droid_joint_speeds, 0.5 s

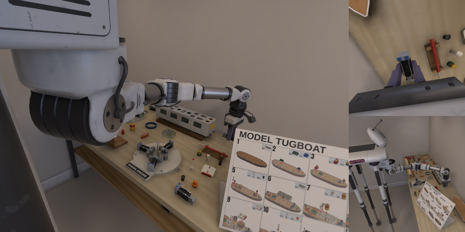R joints -24 80 87 59 100 86 -117, 891 -75 80, 0 -2 -100, -99 14 0, 27. Torso joints 671. Base. Camera 121 -256 501, 75 52 -41, 60 -80 8

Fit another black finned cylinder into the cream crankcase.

[-0.15, 0.03, -0.05, 0.26, 0.00, 0.10, -0.10, 0.84, -0.001, 0.000, 0.000, 0.000]
